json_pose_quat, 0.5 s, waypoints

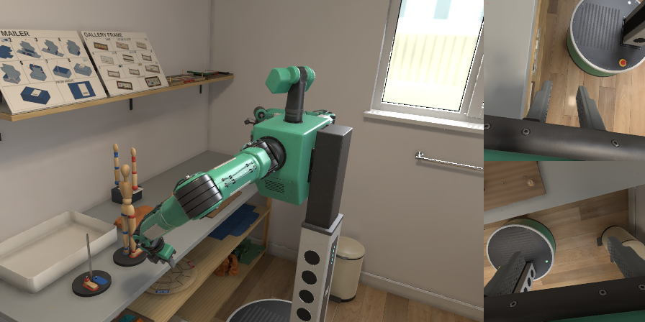R 419 -457 280, 0 0 -100, 0 -100 0, 110. L 310 458 96, 0 -51 -86, -100 0 0, 33. Base. Camera -449 1342 927, 44 -83 -34, -87 -49 6
{"right": {"position": [0.419, -0.457, 0.280], "rotation": [0.000, -1.000, 0.000, 0.001], "gripper": 0.110}, "left": {"position": [0.310, 0.458, 0.096], "rotation": [0.187, 0.683, -0.682, 0.185], "gripper": 0.033}, "base": [0.000, 0.000, 0.000]}

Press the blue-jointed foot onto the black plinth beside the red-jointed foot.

{"right": {"position": [0.419, -0.457, 0.279], "rotation": [0.001, -1.000, 0.000, 0.002]}, "left": {"position": [0.321, 0.263, 0.116], "rotation": [0.133, 0.730, -0.654, 0.149]}}
